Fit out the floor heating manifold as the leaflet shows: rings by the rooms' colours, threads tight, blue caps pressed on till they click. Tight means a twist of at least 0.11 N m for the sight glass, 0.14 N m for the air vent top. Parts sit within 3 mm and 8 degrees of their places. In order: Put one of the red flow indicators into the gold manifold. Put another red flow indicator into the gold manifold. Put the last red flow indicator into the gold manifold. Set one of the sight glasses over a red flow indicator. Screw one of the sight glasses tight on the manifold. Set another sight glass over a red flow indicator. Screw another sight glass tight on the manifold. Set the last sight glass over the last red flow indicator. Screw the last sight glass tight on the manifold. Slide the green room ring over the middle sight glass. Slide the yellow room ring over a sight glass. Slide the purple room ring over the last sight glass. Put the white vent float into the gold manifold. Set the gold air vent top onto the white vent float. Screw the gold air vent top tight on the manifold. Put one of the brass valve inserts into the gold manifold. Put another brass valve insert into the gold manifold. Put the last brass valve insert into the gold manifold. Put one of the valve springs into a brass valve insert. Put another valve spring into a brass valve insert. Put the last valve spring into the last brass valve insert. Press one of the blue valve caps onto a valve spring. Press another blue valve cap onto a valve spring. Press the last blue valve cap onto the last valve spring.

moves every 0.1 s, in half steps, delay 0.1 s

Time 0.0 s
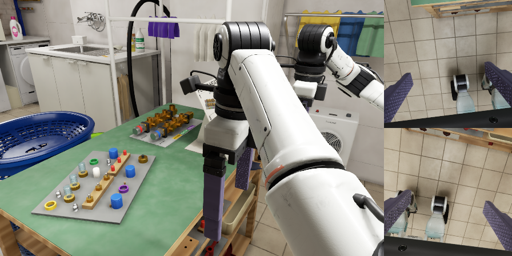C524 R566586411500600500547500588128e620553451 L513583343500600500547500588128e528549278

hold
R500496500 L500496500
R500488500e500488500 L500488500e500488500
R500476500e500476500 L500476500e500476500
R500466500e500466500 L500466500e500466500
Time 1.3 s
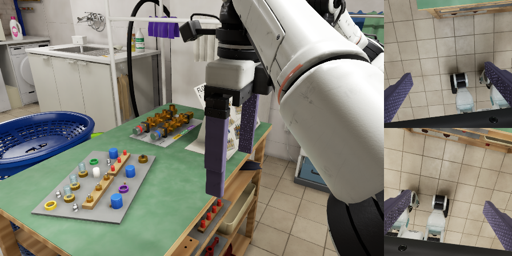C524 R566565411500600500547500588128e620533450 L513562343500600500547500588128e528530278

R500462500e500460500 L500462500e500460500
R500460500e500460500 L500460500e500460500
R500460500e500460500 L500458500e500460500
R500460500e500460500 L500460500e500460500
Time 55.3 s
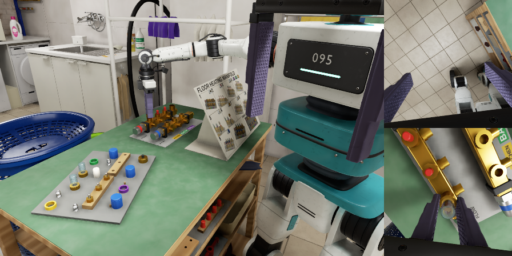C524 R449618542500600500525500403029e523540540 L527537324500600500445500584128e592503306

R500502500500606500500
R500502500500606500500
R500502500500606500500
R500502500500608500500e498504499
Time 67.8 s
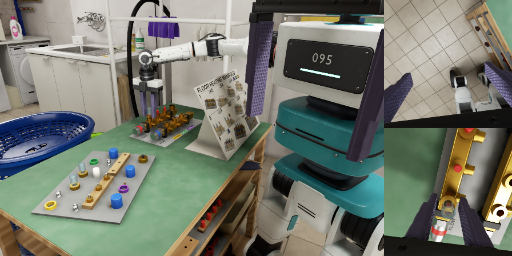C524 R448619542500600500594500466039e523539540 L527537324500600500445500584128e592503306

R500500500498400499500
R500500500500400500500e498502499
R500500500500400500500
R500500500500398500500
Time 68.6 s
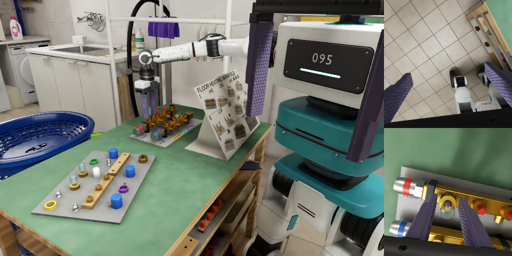C524 R448619542500600499537501593039e523539540 L527537324500600500445500584128e592503306

hold
R500500500500498500500
R500500500
R500500500500500500462
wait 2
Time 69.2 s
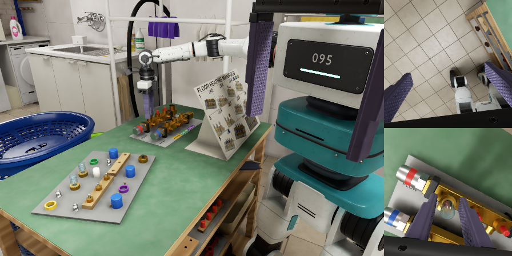C524 R449619542500600499520501598039e523539540 L527537324500600500445500584128e592503306

hold
hold
hold
R500500500500508500500
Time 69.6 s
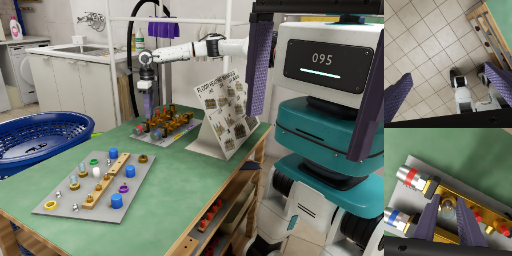C524 R449619542500600499520501598029e523539540 L527537324500600500445500584128e592503306

R500500500500544500500
R500500500500580500500
R500500500501596498500e501504498
R500500500501600498500
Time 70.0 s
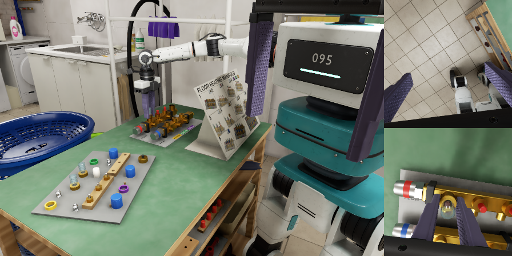C524 R449619542500600500558500581029e523539540 L527537324500600500445500584128e592503306

R500500500500602500500
R500500500502602501500
R500500500501602498500e501502498
R500500500500600500500
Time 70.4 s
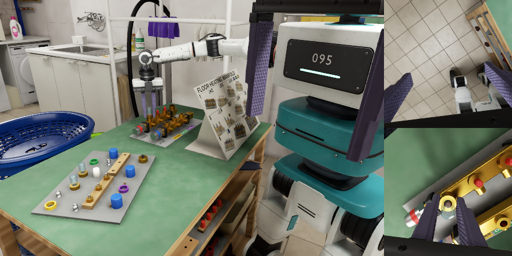C524 R449619542500600500599500517029e523539540 L527537324500600500445500584128e592503306

R500500500500600500500
R500500500500602500500
R500500500500602500500e500502500
R500500500501600498500
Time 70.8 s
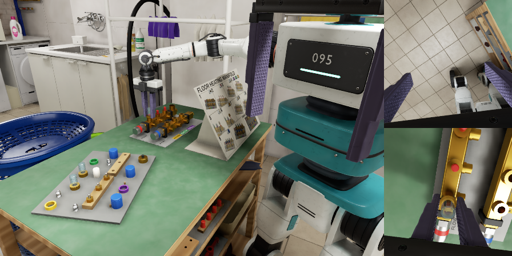C524 R449619542500600500582500443029e523539540 L527537324500600500445500584128e592503306

R500500500500600500500
R500500500500602500500e498504499
R500500500500602500500
R500500500500600500500
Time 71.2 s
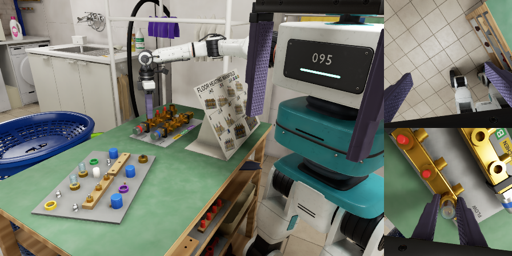C524 R449619542500600500519500402029e523540540 L527537324500600500445500584128e592503306

R500500500500600500500
R500500500500602500500e498506499
R500500500500602500500
R500500500500600500500
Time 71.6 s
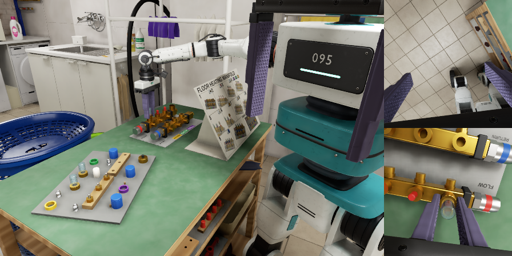C524 R449619542500600500445500417029e523540540 L527537324500600500445500584128e592503306

R500500500500600500500
R500500500500602500500
R500500500500602500500e498504499
R500500500500600500500
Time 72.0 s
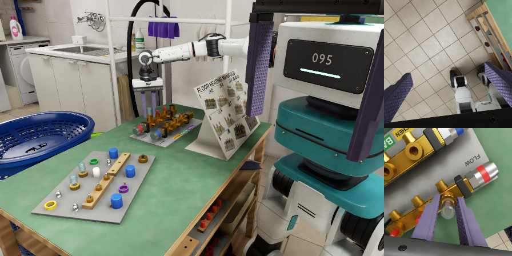C524 R449619542500600500402500479029e523539540 L527537324500600500445500584128e592503306

R500500500500600500500
R500500500500602500500
R500500500500602500500e498504499
R500500500500600500500
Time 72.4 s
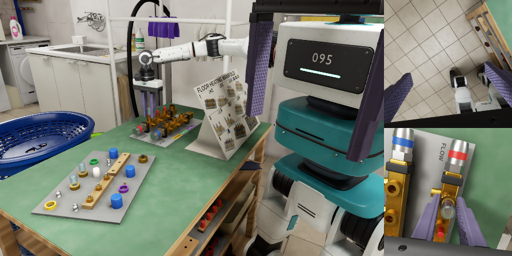C524 R449619542500600500415500553029e523539540 L527537324500600500445500584128e592503306

R500500500500600500500
R500500500500594500500
R500500500500558500500e500504500
R500500500500520500500
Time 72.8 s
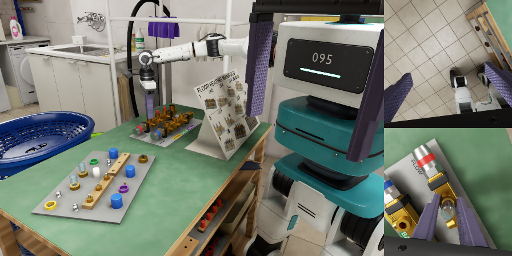C524 R449619542500600500470500595029e523539540 L527537324500600500445500584128e592503306

hold
hold
R500500500500500500515
R500500500500500500510
hold
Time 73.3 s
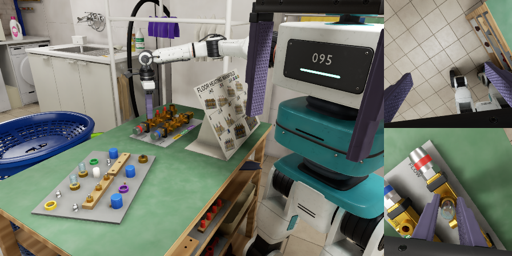C524 R449619542500600500474500597029e523540540 L527537324500600500445500584128e592503306

hold
hold
hold
R500500500500492500500
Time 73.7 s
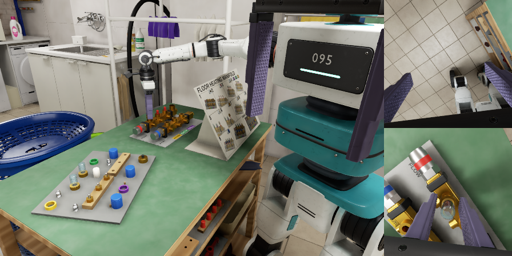C524 R449619542500600500474500596039e523540540 L527537324500600500445500584128e592503306

R500500500500454500500
R500500500500412500500
R500500500500396500500e498502499
R500500500500392500500
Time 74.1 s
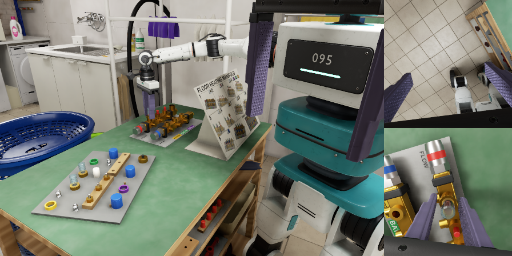C524 R449619542500600500434500575039e523539540 L527537324500600500445500584128e592503306

R500500500500392500500
R500500500500392500500
R500500500500392500500e498502499
R500500500500392500500
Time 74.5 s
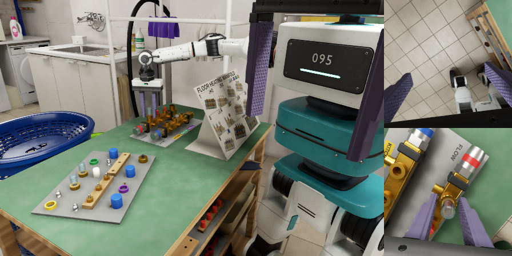C524 R449619542500600500400500503039e523539540 L527537324500600500445500584128e592503306

R500500500500392500500
R500500500500392500500e504504500
R498500499500392500500
R500500500500392500500
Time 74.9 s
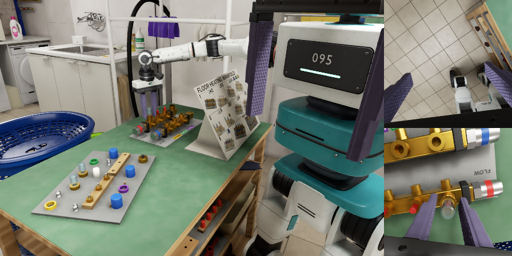C524 R449619542500600500431500428039e523540540 L527537324500600500445500584128e592503306

R500500500500392500500
R500500500498392499500e504504500
R500500500498392499500
R499500502500392500500
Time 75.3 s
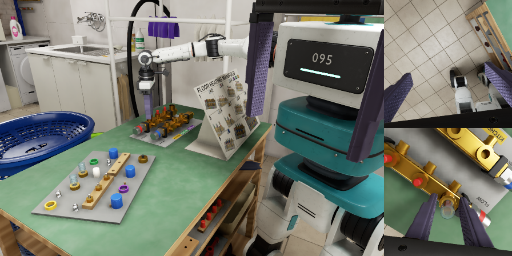C524 R449619542501600500506500400039e522539539 L527537324500600500445500584128e592503306

R499500502499392502500
R500500500500392500500e500502500
R500500500500392500500
R501500498500392500500
